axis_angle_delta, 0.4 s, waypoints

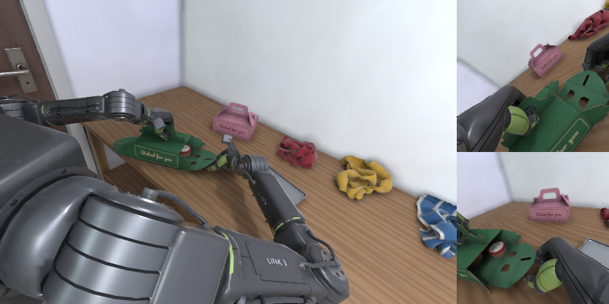R 529 -158 21, 0 70 -71, 100 -1 -1, 12, tips 15 27 125, 15 66 125, 6 43 75, -10 40 66, -21 39 60. L 531 16 85, 23 -2 -97, -95 21 -23, 0, tips 16 -43 122, 17 -55 124, 5 -51 125, -12 -49 120, -28 -52 109. Base. Camera -42 -320 540, 78 15 -61, 28 -95 12

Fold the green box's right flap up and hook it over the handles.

right position: 1.3 0.9 3.3; rotation: 0.86 -0.03 0.50 7.9; gripper: 1.3; thumb: 0.0 0.0 0.0; index: 0.0 0.0 0.0; middle: 0.0 0.0 0.0; ring: -0.1 0.0 -0.1; little: 0.0 0.0 0.1
left position: -0.1 0.0 0.0; rotation: -0.01 -0.21 0.98 0.1; thumb: -0.5 -2.4 -1.2; index: 0.3 1.6 -0.8; middle: 0.0 1.4 -0.9; ring: 0.0 0.1 0.0; little: 0.0 0.0 0.0
base: 0.0 0.0 0.0
